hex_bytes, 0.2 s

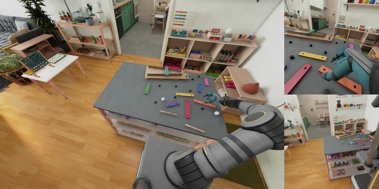R 470 590 414, -59 79 17, 28 0 96, 26, tips 13 12 105, 12 66 106, 6 37 62. Base. Head 15 52. Camera 661, 0 79 62, 100 0 0

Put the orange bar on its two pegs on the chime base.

6A283C7AD7A2860889ADD800800800800800800800800800800800800800800
